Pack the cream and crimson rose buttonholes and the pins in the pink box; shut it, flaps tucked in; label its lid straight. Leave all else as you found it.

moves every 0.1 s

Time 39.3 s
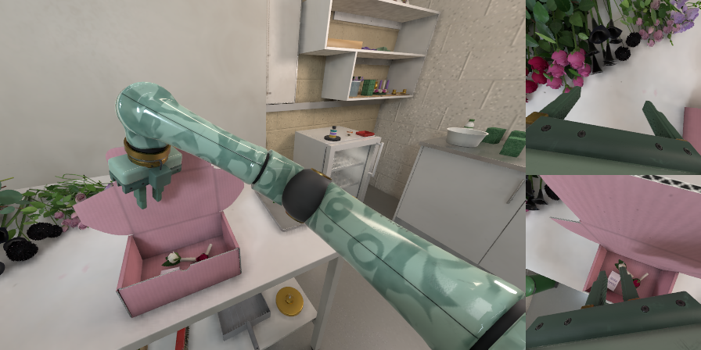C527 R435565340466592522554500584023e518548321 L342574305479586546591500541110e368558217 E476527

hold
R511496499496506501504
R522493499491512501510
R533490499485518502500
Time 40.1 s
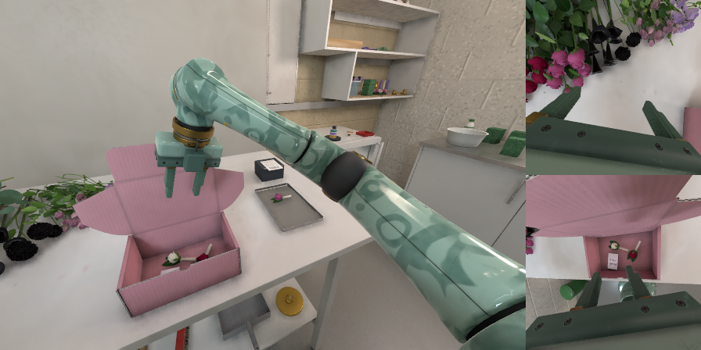C527 R457559339467594505584527547044e538542328 L342574305479586546591500541110e368558217 E476527

R542489505479526502500 L502499501500501500494
R539492510480527503500 L509498505502507500500
R537495515480527503500 L518496510503515499489
R535498520480527503500 L528495516505524498500
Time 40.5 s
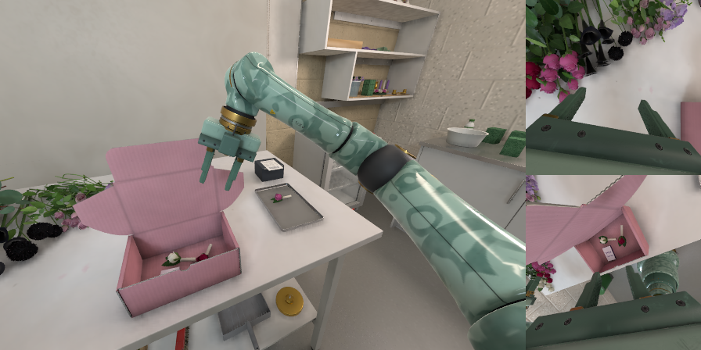C527 R474555344462592491592539502044e556540329 L346573308485586549595499531093e368558217 E476527

R533499523481528504503 L535494521507530498489
R531500524481527504500 L538494522507532498500
R531500525481527504500 L540493522507533497489
R531500525482527503500 L540493521507533497500
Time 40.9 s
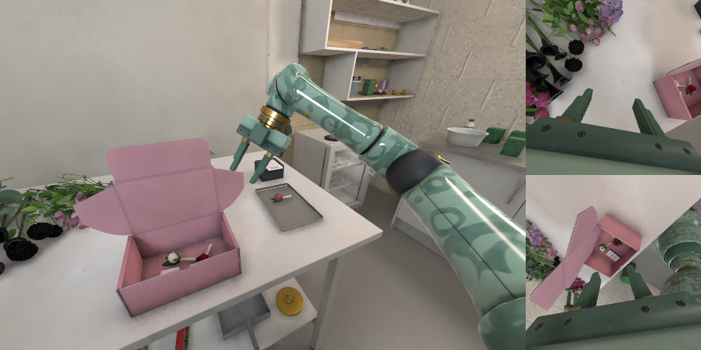C527 R486555353452586484583538459047e569542328 L360571316509581558599495490072e370561224 E476527

R530501525482527503500 L540493520508533497489
R525504527481526504500 L540492520508533497500
R516508528480525504500 L540493519508533498490
R498515529479522504500 L538494518507532498500
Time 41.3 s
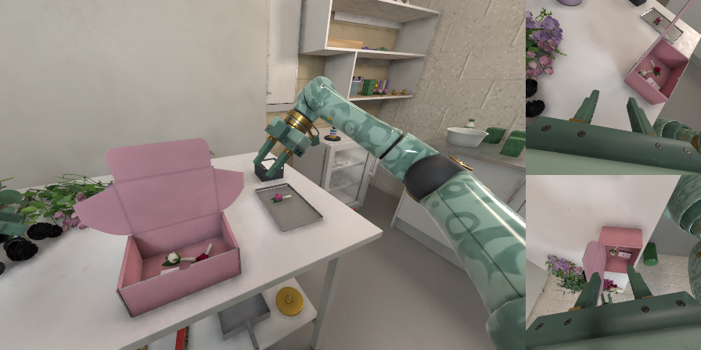C527 R498557366439577482552522418047e576544326 L379568326545573552578496438051e375561237 E476527

R484520528479519504500 L534494516506530498495
R479520523483514503500 L526495512505523498500
R483514516489509502500e474510505 L518496508504515499500
R491507507495505501500 L509498502502507500500
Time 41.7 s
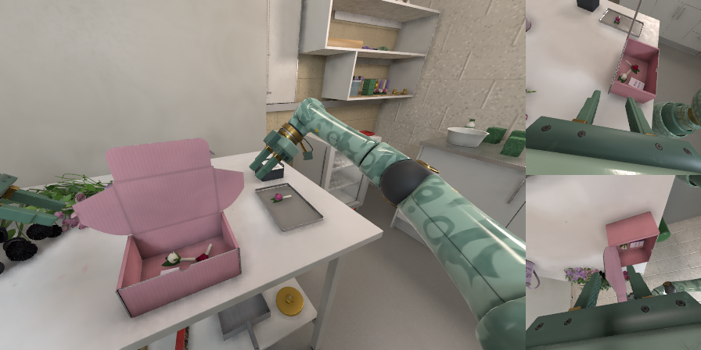C527 R492565376431569477532501405047e566548328 L391566332563568538552500414046e383557250 E476527

hold
L500499499
hold
R498501499 L501501501
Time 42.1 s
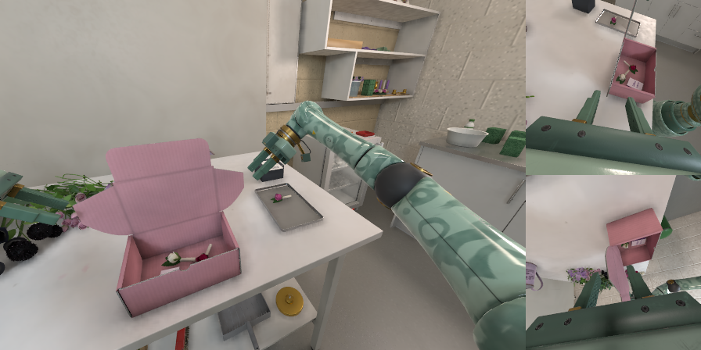C527 R491566376431568478531500405047e565549329 L392566332563568537550500414046e384557251 E476527

R491506500500499501500 L504507504
R484512500500498501497 L507513508500499500500
R481516498 L511516510
R482516495 L514516509500499500485
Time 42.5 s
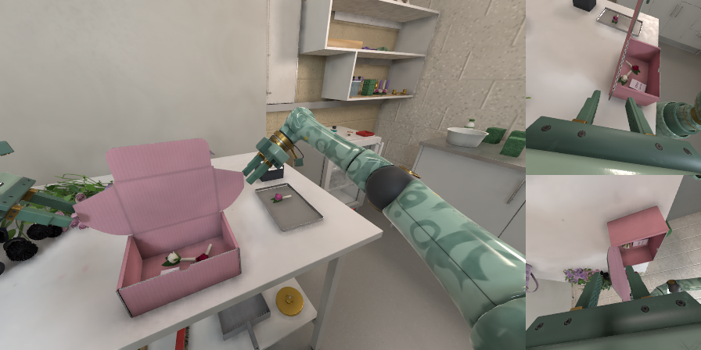C527 R485571376431568476532500405044e560551329 L395571335563568537551500414046e385559252 E476527

R487512495501500500486 L513512506
R493507496501500500460 L508507504500500500462
R497503498500500500470
hold
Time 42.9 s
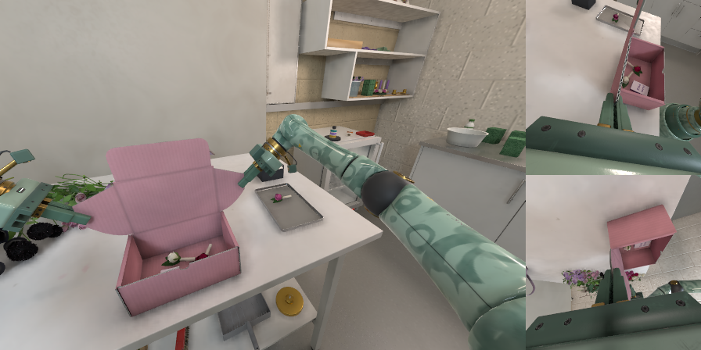C527 R481575375431568476532500405003e559553330 L398574337563568537551500414003e386562253 E476527

L501500500
R499501499500501500500 L502500500500498499500
R501501495500509500500 L504500496500491499500
R502501489500518500500 L507500492500482500500
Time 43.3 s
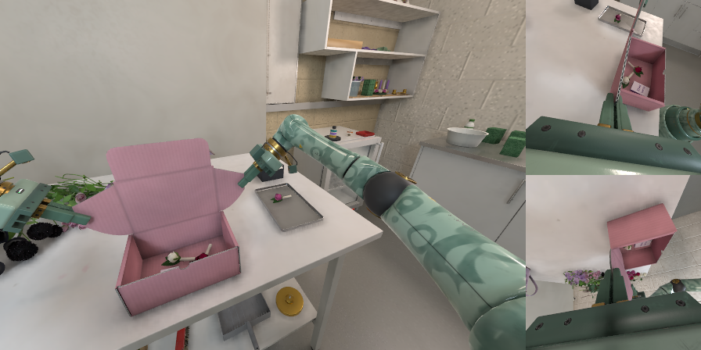C527 R481574375430568478530500405002e562554329 L398574337562568539553500415002e385564250 E476527

R502501482500527499500 L512500488500473500500
R501501478500534499500 L516501486499466500500
R498502476500536500500e540489488 L520501486499464500500e487514468
R494503476499536500500 L522501489499464500500e493506482
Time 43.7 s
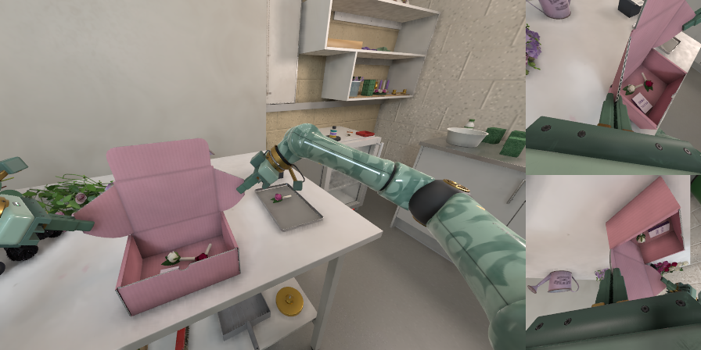C527 R482574367428568515480501402002e583554324 L404574332534568564588501452002e377573234 E476527

R492503476499535499500 L523501492498464499500e498499496
R489503478498535499500 L523501496498465499500
R486504481498536499500 L524501499499464499500
R484504483498536500500 L524501502499464499500
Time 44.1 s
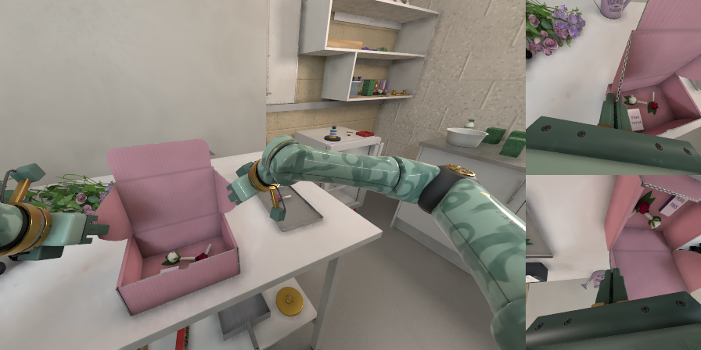C527 R478574359444568547436501423003e578547326 L412575329500568573600501499002e378571238 E476527

R483504486499533501500 L522502504500467499500
R484505489501530501500 L520502505502471500500
R490507490505521503500 L516504501506480501500
R496510490509511505500 L511507497510489503500
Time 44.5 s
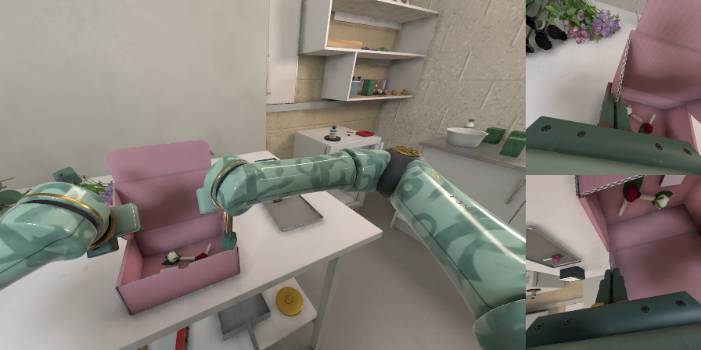C527 R472575353472563572407500464002e558541329 L421576330463564567588500548002e388567253 E476527

R502514490513503507500 L507511492515497506500
R506518490517498508500 L505514488518502509500
R508519491518496507500 L504516488519505510500
R507517492517495506500 L502515490517505509500
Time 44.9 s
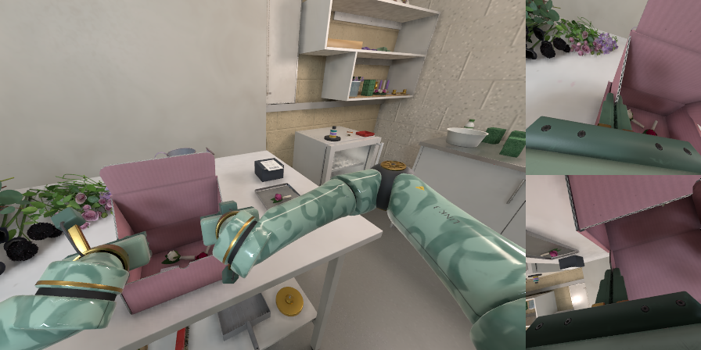C527 R473581349466539585407498463002e559550330 L423582326457540581588498548002e386576247 E476527

R505513495512496504500e508515500 L501511493512505507500
R504509497508496502500e505507499 L500507495507504505500
R503505498 L500503497504503503500
R502503499501499500500
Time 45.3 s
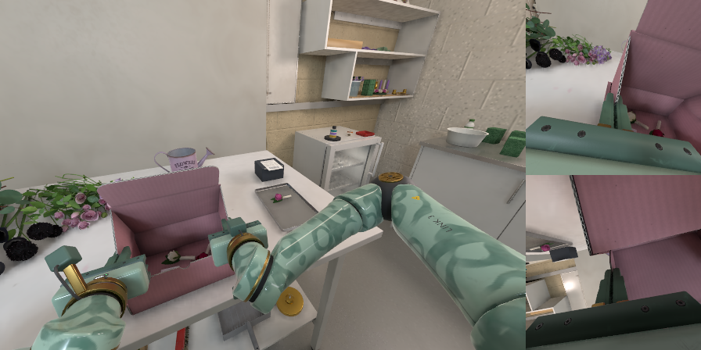C527 R475585347459525588409500458002e561554329 L423585324459526587591500543002e383578242 E476527

hold
hold
R500502499 L500499500500500499516
R500503499498500499500 L502498497500501499517
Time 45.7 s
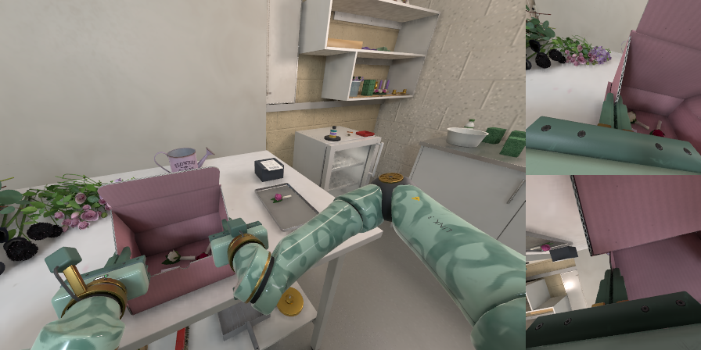C527 R475585347459525588409500458002e561555329 L423585324459525588591500543013e383578242 E476527

L507494485
R500503500 L510488473497501499500e499504496
L501483475487506498500e487484491
L488479482477513497500
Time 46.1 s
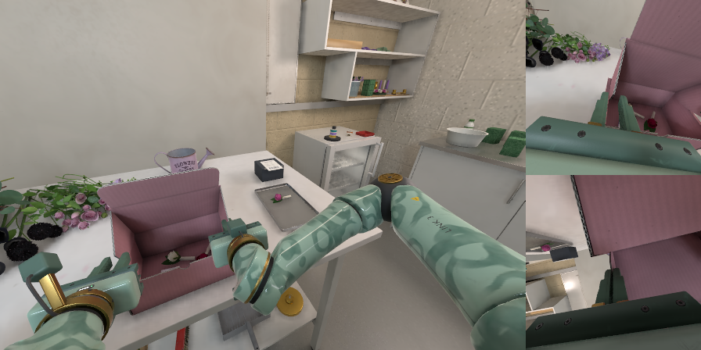C527 R475585347459525588409500458002e561555329 L425580316464533587592502538019e381576239 E476527

L478479489470517497500
L474478493466518496500
L472476495465518495500
L471474496465519495503
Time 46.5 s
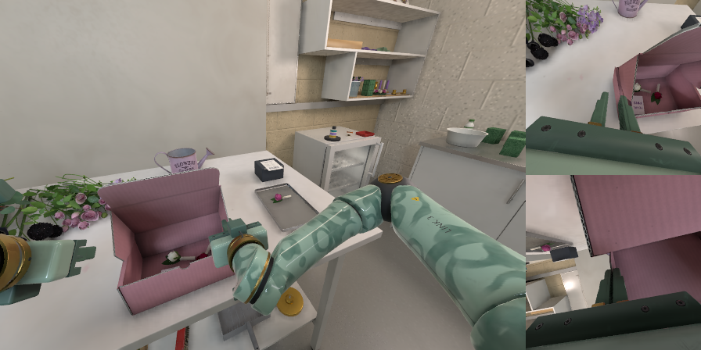C527 R475585347460525588409500458002e561555329 L415571312486573567599508511019e371556230 E476527

L471471500467522495500
L473469507471524495506
L480465526484528496500e519479536
L489463546498530496511
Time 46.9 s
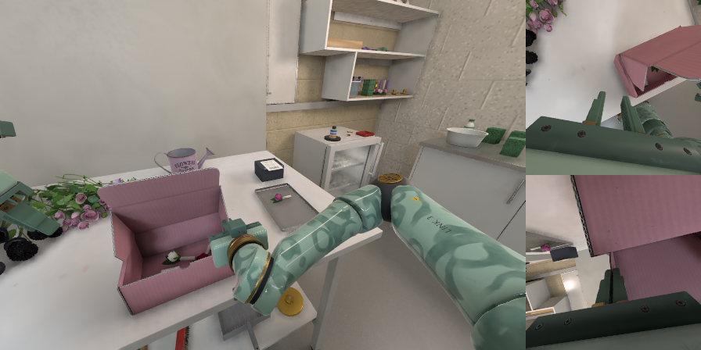C527 R475585347460525588409500458002e561555329 L404558316510593535596499473028e376542239 E476527

L500466557507532497500
L512471558512532500518
L532482550514532504500
L550491542514531508517
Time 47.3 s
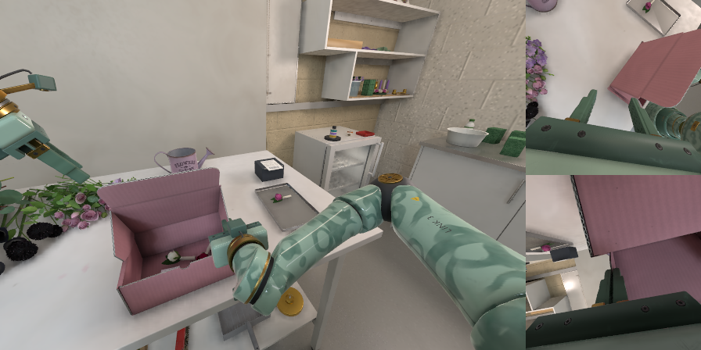C527 R475585347460525588409500458002e561555329 L409545339529588536572505431057e393537260 E476527

L559496534513528511500
L560499524512525511505
L552502503507516506500
L542506484501506502500
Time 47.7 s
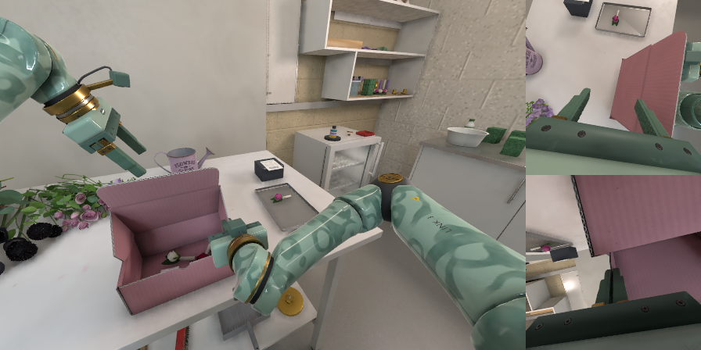C527 R475585347459525588409500458002e561555329 L433544348531587538541523412079e406538269 E476527

L526513477496501498500
L514521480491500496500
L508527484488500495500
L506530487487500494500
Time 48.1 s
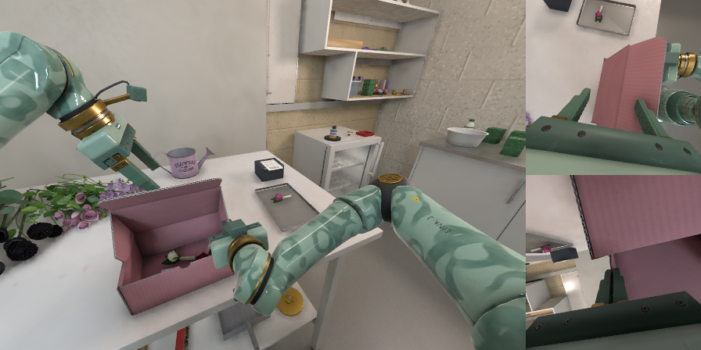C527 R475586347459526588409500458003e561555329 L441551340536589528541512410079e402542267 E476527

L504532491487500494500
L502531496488500495489
L501528499490499497500
L499524501493499498485
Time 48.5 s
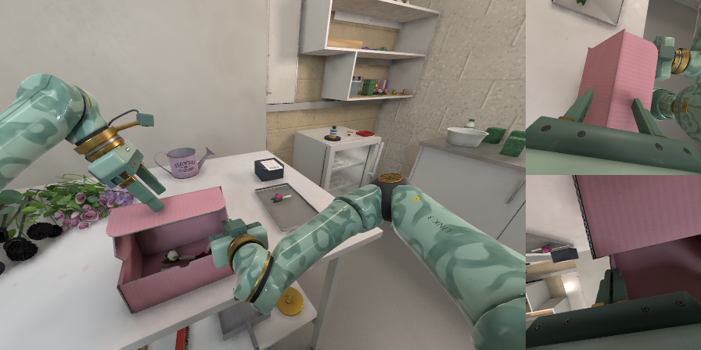C527 R475586347460526588409500458002e561555329 L442562338544589512541492409068e403547268 E476527

L499520503496500499500
L498517504497500500500
hold
L499506501
